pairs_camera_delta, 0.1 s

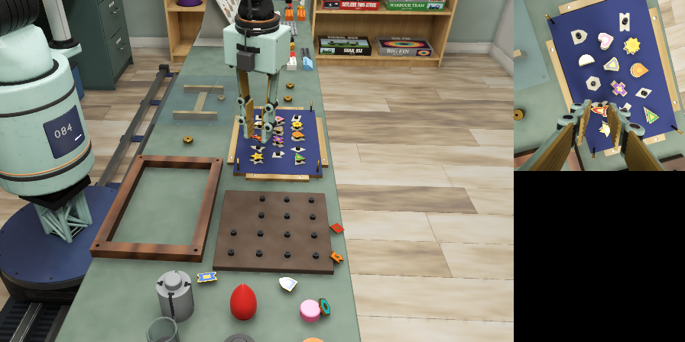R 2 -98 1016, 0 80 60, 89 27 -37, 32. Base. Camera 589, 0 -80 -60

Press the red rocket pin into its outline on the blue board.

position x=+0 y=+2 z=+1 rotation rx=+0.1 ry=-0.1 rz=+0.0 grip=-32 | base forward=+0 left=+0 turn_left=+0.0
